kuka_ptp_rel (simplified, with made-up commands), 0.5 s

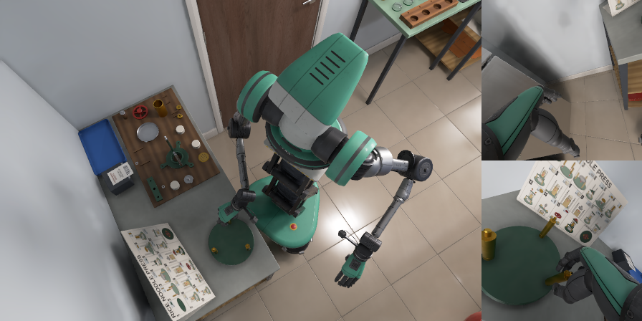R joints 6 17 -45 106 -19 -85 68, 389 -77 84, 0 -2 -100, 93 -36 0, 24, tips 15 27 124, 24 66 125, 6 66 125, -10 40 66, -21 39 60. L joints -61 34 34 126 41 -41 10, 234 441 119, -1 0 -100, -98 -17 1, 96, tips 15 12 123, 21 -106 124, 4 -106 125, -13 -107 122, -28 -104 102. Torso joints 439. Base. Camera 558 248 1609, -26 -29 -92, -65 76 -5

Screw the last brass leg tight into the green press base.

R: PTP_REL {A1 11.58, A2 21.99, A3 -6.94, A4 1.42, A5 43.97, A6 31.12, A7 -47.79}
L: PTP_REL {A1 -0.01, A2 0.03, A3 0.07, A4 0.04, A5 0.06, A6 -0.06, A7 0.01}
